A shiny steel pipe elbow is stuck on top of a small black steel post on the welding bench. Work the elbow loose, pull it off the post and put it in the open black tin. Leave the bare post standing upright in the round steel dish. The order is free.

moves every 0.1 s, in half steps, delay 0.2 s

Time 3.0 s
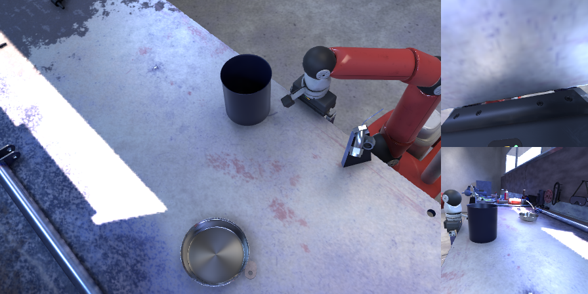C560 R541755418500600500431500573110e621729430

hold
R500494500
R500482500e500482500
R499466501e501464501
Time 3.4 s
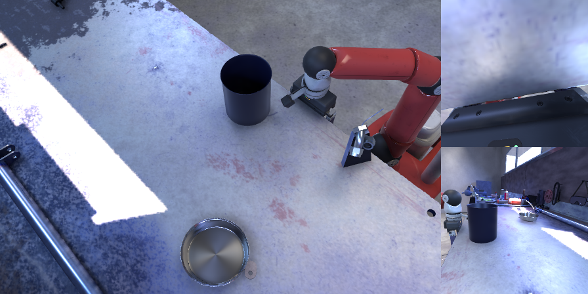C560 R541755418500600500431500573110e621729430

R500454503e500456500
R500448503e496458498
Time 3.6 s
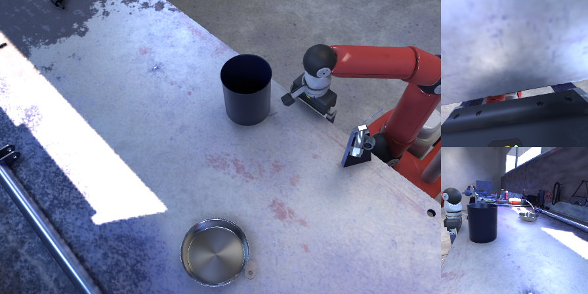C560 R541752417500600500431500573110e621728430

R500452500e497460500
R500460500e500460500
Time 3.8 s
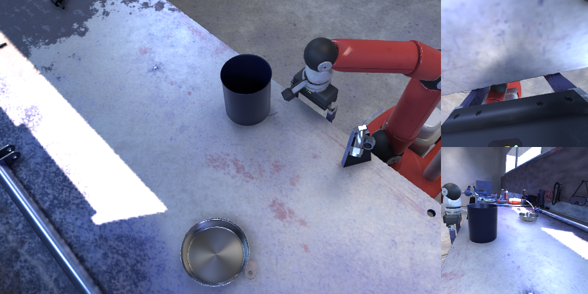C560 R542746418500600500431500573110e621723430

R500460500e500460500
R499462501e500460500
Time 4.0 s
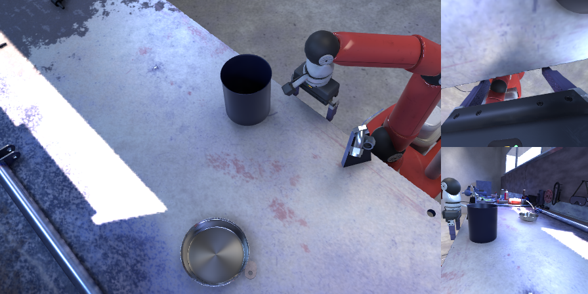C560 R542741418500600500431500573110e620718430

R499466501e503460500
R499476501e506464500
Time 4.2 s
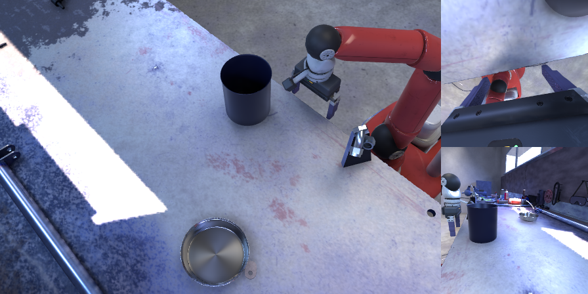C560 R542736418500600500431500573110e620714430

hold
hold
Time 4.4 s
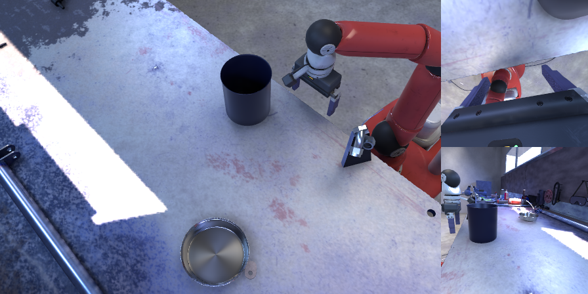C560 R541733418500600500431500573110e620709430

R501500501
hold
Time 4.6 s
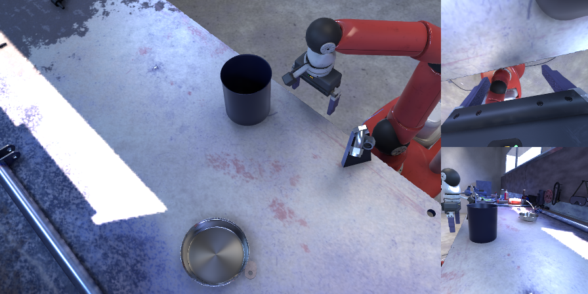C560 R541733418500600500431500573110e621707430

hold
R506486497497498503490
R512472492494496508464
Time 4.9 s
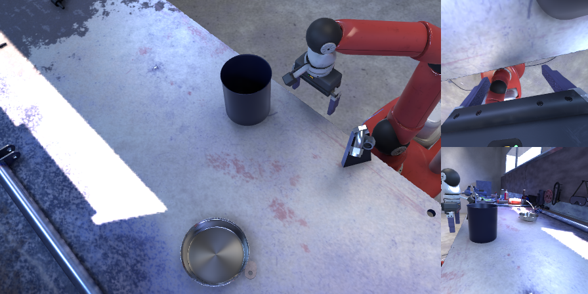C560 R542733418500600500431500573110e621707430

R521452487489494518500
R528434483483492523465
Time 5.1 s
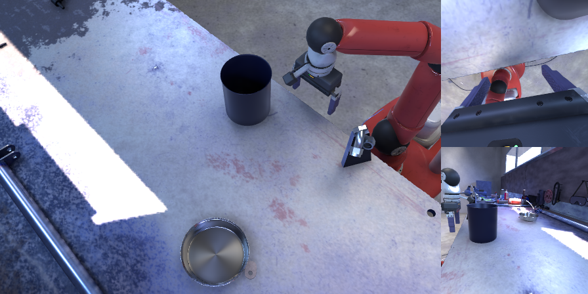C560 R542732417499600499431500572103e621707430

R531430480480488523500
R525438477478486520490
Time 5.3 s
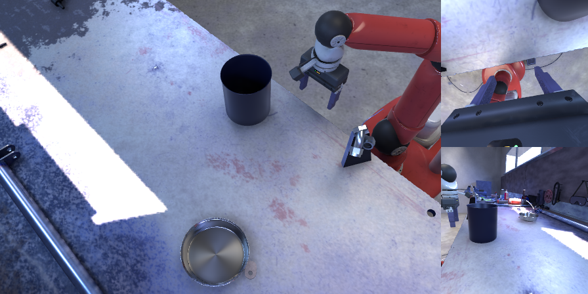C560 R544727416493600495429498571075e625708431

R514454474475484514500
R506468473474482510500
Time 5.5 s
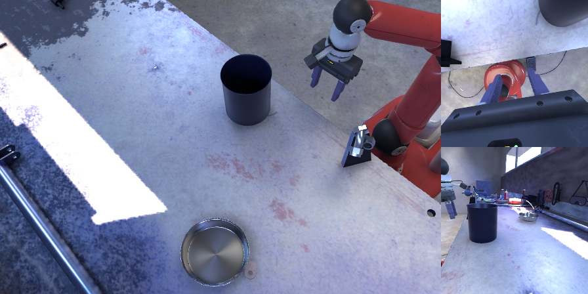C560 R548719414484598487427497568054e629708432

R500478473473480508500
R500482470471478507500
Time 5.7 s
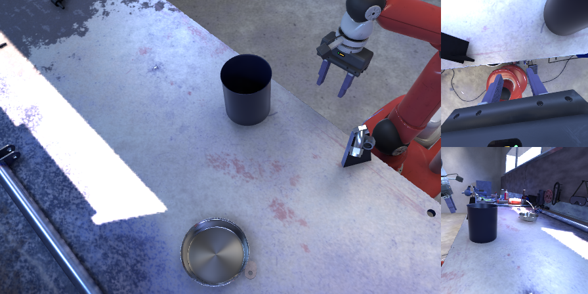C560 R550713411480595477423499563050e631709434

R502482472471478507500
R502482472471478507500
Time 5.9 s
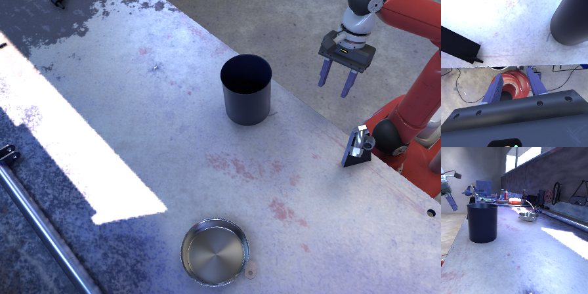C560 R550711408479592466418502557050e631709435

R502480472471480507500
R502480472473480506500
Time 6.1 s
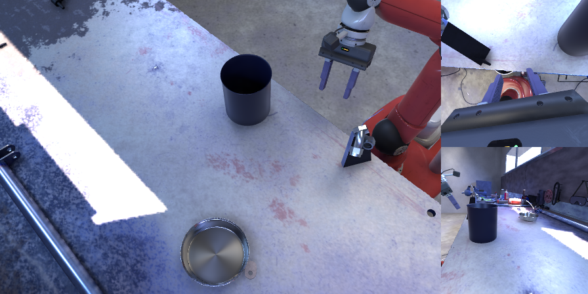C560 R550709404480587455413506550050e632709436

R503480473473478506500
R503480473471478507500
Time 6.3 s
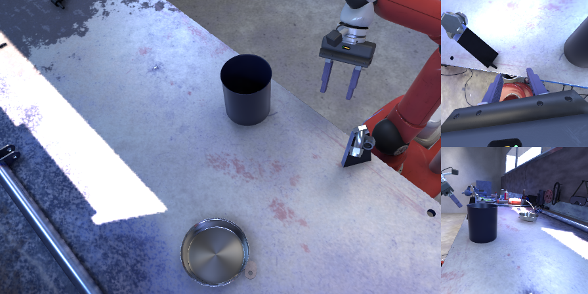C560 R551707401482581444410509542050e632710438

R503480473471478507500
R504480475473478506500
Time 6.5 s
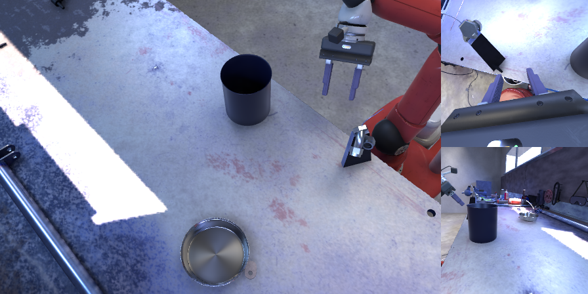C560 R551705398486574435406511533050e632710439

R501480475473480506500
R503478476471480507500
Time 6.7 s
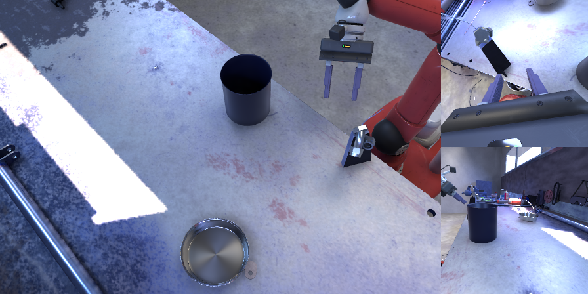C560 R552702395490566426403511524050e631710441

R504478475471478507500
R504478475471478507500
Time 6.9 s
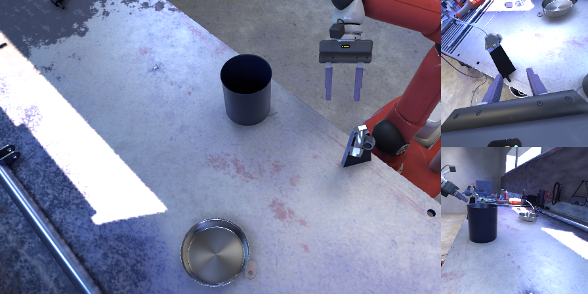C560 R552700392494558419402511515050e630710442

R504478475473480506500
R504478478473480506500
